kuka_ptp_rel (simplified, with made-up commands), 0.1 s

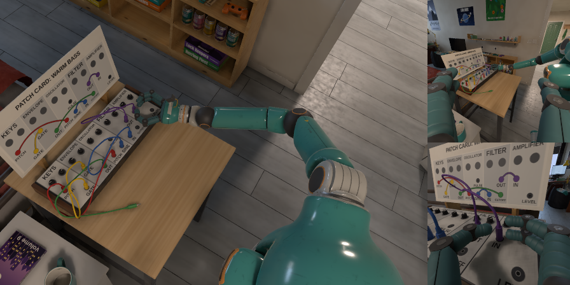R joints 21 59 -27 80 55 16 96, 608 -429 78, 97 22 -6, 22 -98 0, 18, tips 0 -18 130, 12 17 131, -12 17 130. L joints 16 37 34 132 -62 78 -120, 326 207 350, 28 -96 -7, -96 -28 -2, 126, tips 0 75 145, 12 -74 147, -12 -74 147. Torso joints 475. Base. Camera 286 175 1071, 3 -51 -86, -93 -33 15

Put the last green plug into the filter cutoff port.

R: PTP_REL {A1 -2.62, A2 -0.43, A3 2.48, A4 2.89, A5 0.53, A6 -1.24, A7 -1.88}
R: GRIP(18.7)
